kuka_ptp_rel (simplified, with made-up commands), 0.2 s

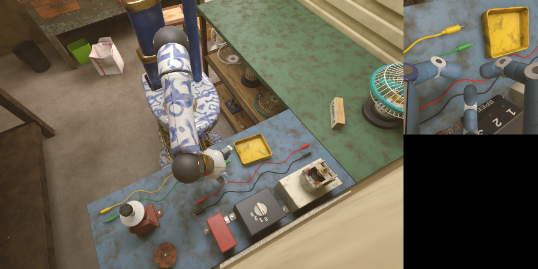R joints 7 24 -12 90 28 89 -70, 471 -6 96, -20 49 -85, 73 65 20, 26, tips 0 -21 133, 18 10 132, -18 10 132. Torso joints 403. Base. Camera 713 -155 775, -47 18 -86, 45 89 -7

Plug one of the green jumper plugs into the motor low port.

PTP_REL {A1 1.50, A2 1.79, A3 0.89, A4 -0.07, A5 0.97, A6 -0.30, A7 -5.27}
GRIP(26.4)
